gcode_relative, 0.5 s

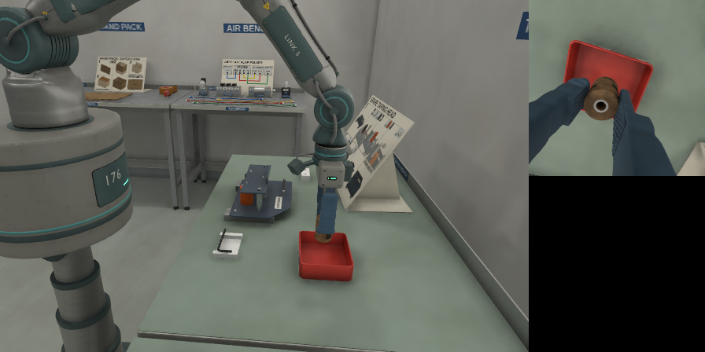R 662 -38 947, 0 1 -100, -6 100 1, 34. Base. Camera 615 -716 1324, -12 92 -38, 99 13 1

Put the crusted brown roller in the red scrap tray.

G91 G1 X1.5 Y-0.2 Z0.9 A-0.2 B0.3 C-0.3 S26.1
